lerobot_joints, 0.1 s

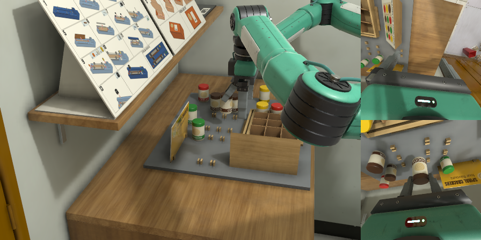R joints 100 48 -106 111 -118 66 -109, 654 -221 137, 54 0 -84, 0 100 0, 42. L joints 107 39 -88 105 -74 98 -112, 542 154 280, 0 0 -100, 0 100 0, 110. Torso joints 640. Base. Camera 425 1141 723, 25 -86 -44, -96 -27 -2
{"right_j1.pos": 99.5, "right_j2.pos": 47.8, "right_j3.pos": -105.8, "right_j4.pos": 111.0, "right_j5.pos": -118.3, "right_j6.pos": 66.3, "right_j7.pos": -108.5, "right_grip.pos": 38, "left_j1.pos": 106.7, "left_j2.pos": 38.7, "left_j3.pos": -88.5, "left_j4.pos": 105.2, "left_j5.pos": -74.4, "left_j6.pos": 98.1, "left_j7.pos": -112.3, "left_grip.pos": 100, "t1.pos": 640.0, "forward.pos": 0.0, "left.pos": 0.0, "turn_left.pos": 0.0}

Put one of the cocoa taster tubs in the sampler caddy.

{"right_j1.pos": 100.1, "right_j2.pos": 46.6, "right_j3.pos": -105.2, "right_j4.pos": 118.2, "right_j5.pos": -119.9, "right_j6.pos": 70.9, "right_j7.pos": -101.1, "right_grip.pos": 35, "left_j1.pos": 106.7, "left_j2.pos": 38.7, "left_j3.pos": -88.5, "left_j4.pos": 105.2, "left_j5.pos": -74.5, "left_j6.pos": 98.1, "left_j7.pos": -112.3, "left_grip.pos": 100, "t1.pos": 640.1, "forward.pos": 0.1, "left.pos": 0.0, "turn_left.pos": 0.0}
